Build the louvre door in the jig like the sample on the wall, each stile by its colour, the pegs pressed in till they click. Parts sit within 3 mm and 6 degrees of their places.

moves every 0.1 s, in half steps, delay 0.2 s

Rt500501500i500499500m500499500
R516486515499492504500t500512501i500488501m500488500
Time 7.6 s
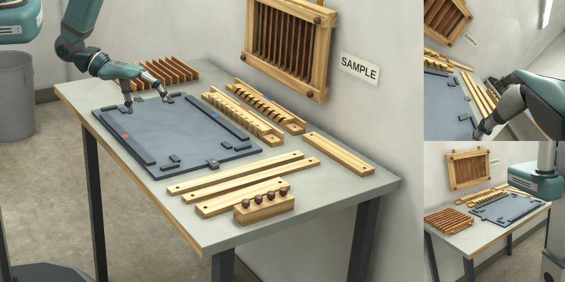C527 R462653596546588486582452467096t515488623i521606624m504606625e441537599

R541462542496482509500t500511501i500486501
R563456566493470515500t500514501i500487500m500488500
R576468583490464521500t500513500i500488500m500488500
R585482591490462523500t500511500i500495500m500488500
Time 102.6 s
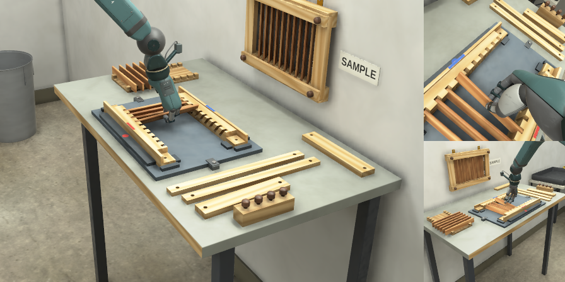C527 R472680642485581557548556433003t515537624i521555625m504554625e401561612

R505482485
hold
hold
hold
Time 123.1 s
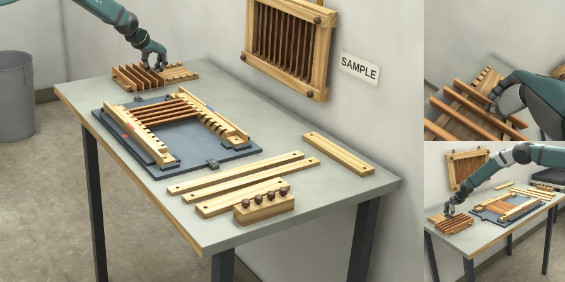C527 R451684739488597521586500551008t515536625i521558625m505558626e384588654

Rt500504498i499498499m500499499
Rt501509497i499497498m500498498
R500500500500500500500t501513495i499496497m500497498
Rt501511497i500495498
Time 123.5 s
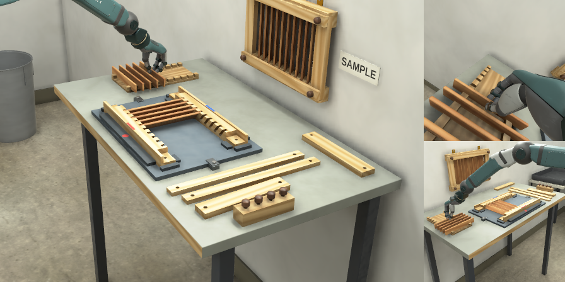C527 R451684739488597521586500551004t515537625i521556625m505556625e384588654

Ri500494498
hold
hold
R502458500
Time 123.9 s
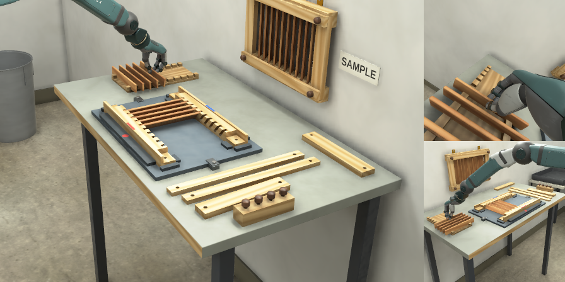C527 R451684739488597521586500551003t515538624i521556625m504556625e384588654

R503422492500502502500
R513420453501514508500
R523452409501528516500
R534478380502540523500
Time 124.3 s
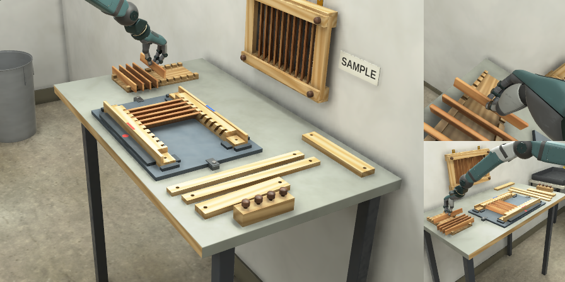C527 R452673736487597521588501548003t515538624i521556625m504556625e384578652

R536494370502544525500
R535500366502546525500
R535502366502548525500
R537502362502550525500
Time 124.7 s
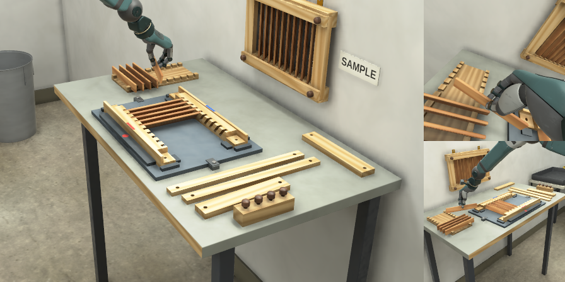C527 R458670712479594529597515521003t515538624i521556625m504556625e388566641

R537502362502550525500
R535502362502552523500
R535502362502552521500
R535502362502552521500
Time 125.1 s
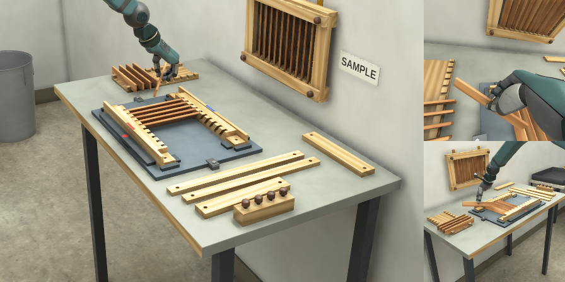C527 R465670685476589539594531487003t515538624i521556625m504556625e392559630

R535502362502554521500
R535502362502554521500
R533502362502554521500
R533500364503554519500
